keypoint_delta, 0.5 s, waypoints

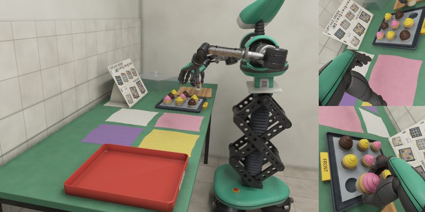R 276 455 1950, 0 100 1, -86 0 -51, 47, tips 15 16 125, 24 78 125, 6 77 126, -9 41 62, -21 40 56. L 180 352 1511, 0 100 -1, 52 -1 -85, 96, tips 15 12 123, 21 -106 124, 4 -106 125, -13 -107 122, -28 -104 102. Base. Camera 585, 1 30 95, 100 -2 0

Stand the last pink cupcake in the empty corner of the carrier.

R494566488486499491512499507t501504499i500497500m500497499r500500500l500500500 L500500500 B500500500
